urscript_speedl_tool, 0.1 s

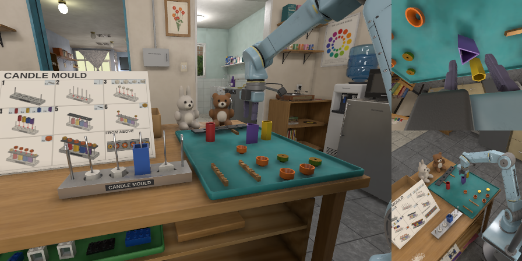R 200 123 656, 0 100 0, -22 0 98, 48. Base. Camera 232, 0 25 97, 100 1 0

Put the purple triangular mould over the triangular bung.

speedl(in_tool([-0.006, 0.008, 0.002, 0.00, 0.00, 0.00]), a=5)
rq_move(84)
set_base([0.000, 0.000, 0.00])
